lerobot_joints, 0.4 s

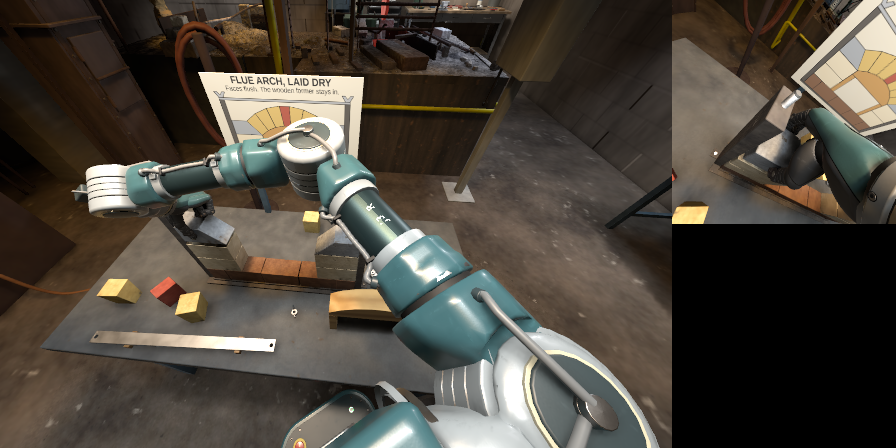R joints 95 2 -100 72 62 -92 106, 625 87 250, -1 -1 -100, 82 -57 -1, 51, tips 15 13 125, 24 79 125, 7 79 125, -10 43 56, -22 42 51. Torso joints 684. Base. Camera 124 -38 683, 58 -32 -75, -48 -88 0
{"j1.pos": 95.0, "j2.pos": 1.6, "j3.pos": -100.3, "j4.pos": 72.2, "j5.pos": 62.5, "j6.pos": -92.5, "j7.pos": 105.8, "grip.pos": 53, "thumb_x.pos": 15.4, "thumb_y.pos": 13.3, "thumb_z.pos": 124.6, "index_x.pos": 24.5, "index_y.pos": 78.7, "index_z.pos": 125.4, "middle_x.pos": 7.1, "middle_y.pos": 79.0, "middle_z.pos": 125.3, "ring_x.pos": -10.3, "ring_y.pos": 42.7, "ring_z.pos": 55.7, "little_x.pos": -22.0, "little_y.pos": 42.1, "little_z.pos": 51.2, "t1.pos": 683.7, "forward.pos": 0.0, "left.pos": 0.0, "turn_left.pos": 0.0}

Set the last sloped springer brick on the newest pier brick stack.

{"j1.pos": 93.8, "j2.pos": 0.7, "j3.pos": -100.6, "j4.pos": 70.8, "j5.pos": 61.7, "j6.pos": -91.8, "j7.pos": 106.1, "grip.pos": 38, "thumb_x.pos": 18.4, "thumb_y.pos": 53.5, "thumb_z.pos": 112.5, "index_x.pos": 21.6, "index_y.pos": 57.8, "index_z.pos": 120.3, "middle_x.pos": 5.5, "middle_y.pos": 57.9, "middle_z.pos": 118.1, "ring_x.pos": -10.4, "ring_y.pos": 43.0, "ring_z.pos": 55.3, "little_x.pos": -21.5, "little_y.pos": 41.6, "little_z.pos": 51.6, "t1.pos": 683.8, "forward.pos": -0.1, "left.pos": 0.1, "turn_left.pos": 0.0}
